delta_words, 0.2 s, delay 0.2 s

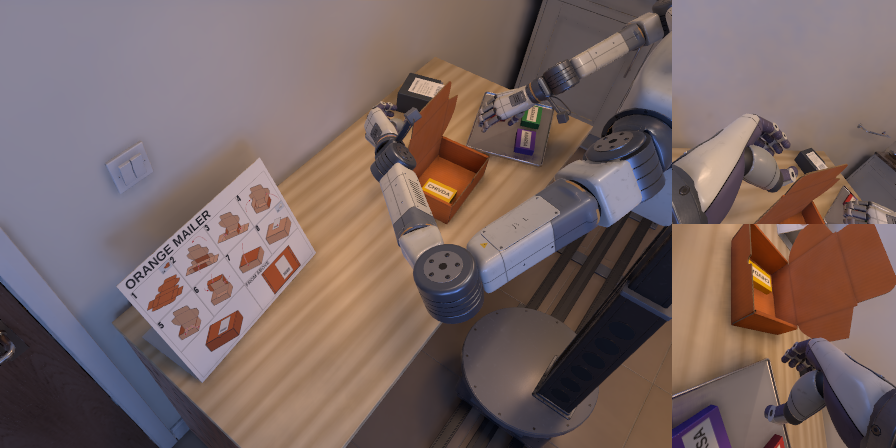R 472 1009 1168, -9 93 36, -97 0 -24, 70, tips 15 4 124, 21 89 125, 4 90 125, -13 90 121, -27 90 108. L 147 792 949, 55 39 74, 76 13 -64, 29, tips 15 -25 125, 21 -69 125, 4 -69 125, -13 -70 122, -27 -72 109. Base. Camera 1103, 0 78 62, 100 0 0

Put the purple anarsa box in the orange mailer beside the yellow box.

R right 62 down 18 away 2 cw 18 open 1t500500500i500500500m500500500r500500500l500501501 L right 0 open 1t500500500i500500500m500501500l500500500 B500500500
